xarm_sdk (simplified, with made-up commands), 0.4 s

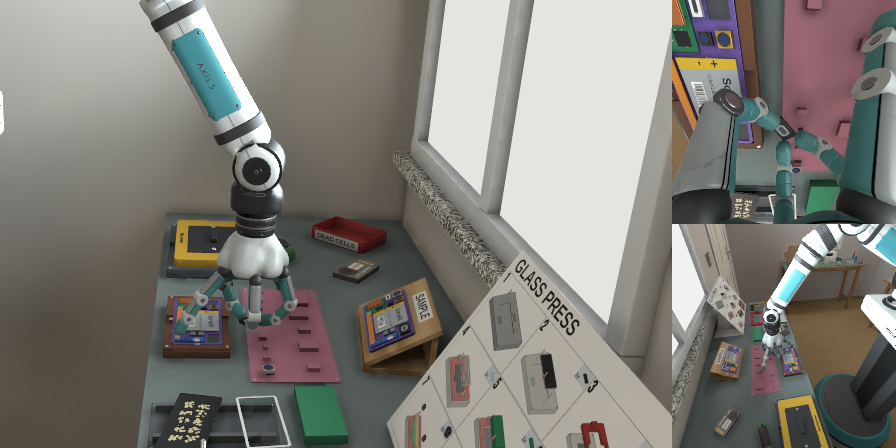R 607 2 35, 0 0 -100, 72 -69 0, 24, tips 0 -20 133, 108 -35 133, 12 16 132, -12 16 133, -104 -34 136. Camera 698 -1165 615, 2 94 -33, 100 1 9
arm.set_servo_cartesian([607.1, 2.1, 35.3, -180.0, 0.0, 46.3])
arm.set_gripper_position(131)
arm.move_thumb(0.0, -20.5, 132.8)
arm.move_index(108.3, -35.0, 133.4)
arm.move_middle(11.7, 15.9, 132.5)
arm.move_ring(-12.0, 16.3, 133.0)
arm.move_little(-104.4, -34.3, 136.0)

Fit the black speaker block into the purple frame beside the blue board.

arm.set_servo_cartesian([562.8, -24.2, 30.3, -180.0, 0.0, 13.0])
arm.set_gripper_position(118)
arm.move_thumb(0.0, -19.3, 131.9)
arm.move_index(108.5, -34.9, 133.4)
arm.move_middle(11.1, 15.4, 132.0)
arm.move_ring(-11.2, 15.4, 132.3)
arm.move_little(-104.1, -34.3, 136.2)
